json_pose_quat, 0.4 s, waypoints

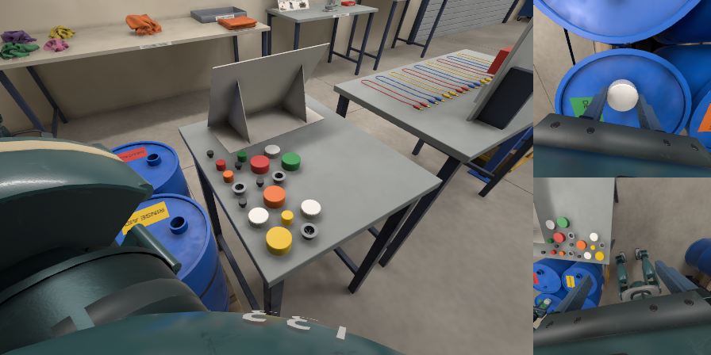R 414 45 478, 0 0 -100, 0 -100 0, 110. L 43 802 31, -1 -1 -100, -58 -82 1, 49. Base. Head 40 44. Camera 92 52 499, 55 46 -69, 64 -77 0
{"right": {"position": [0.414, 0.045, 0.478], "rotation": [0.001, -1.000, 0.000, 0.000], "gripper": 0.110}, "left": {"position": [0.043, 0.802, 0.031], "rotation": [0.005, 0.953, -0.303, -0.002], "gripper": 0.049}, "base": [0.000, 0.000, 0.000], "head": [0.698, 0.767]}

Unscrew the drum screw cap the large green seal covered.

{"right": {"position": [0.414, 0.046, 0.478]}, "left": {"position": [0.044, 0.805, 0.031], "rotation": [0.000, 0.986, -0.166, -0.002], "gripper": 0.039}}
